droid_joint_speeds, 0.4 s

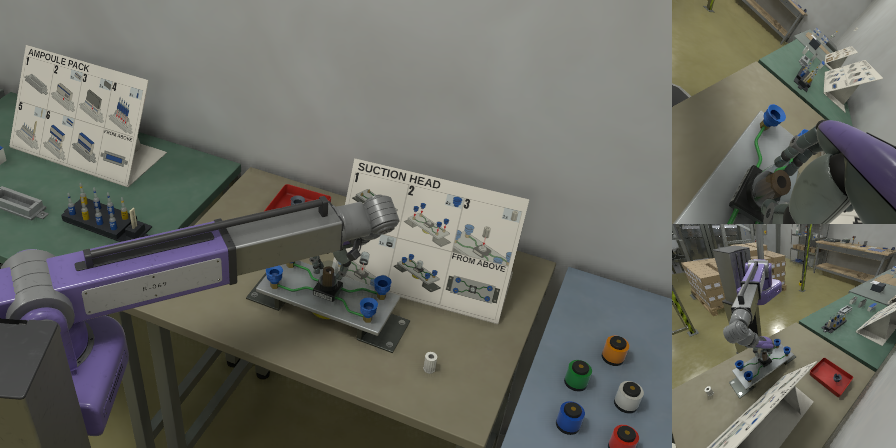R joints 62 89 205 31 -110 -123, 403 -503 129, 1 -1 -100, 42 91 0, 37, tips 15 21 122, 24 72 123, 6 73 123, -8 28 64, -17 31 56. Torso joints 694. Camera -946 -579 1392, 77 4 -64, 7 -100 3

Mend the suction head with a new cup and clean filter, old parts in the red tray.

[-0.02, 0.00, 0.014, -0.06, -0.08, -0.14, 0.62, -0.006, -0.066, 0.020, 0.005, 0.042, 0.007, 0.000, 0.032, 0.010, 0.000, 0.000, 0.000, 0.000, 0.000, 0.000, 0.000]
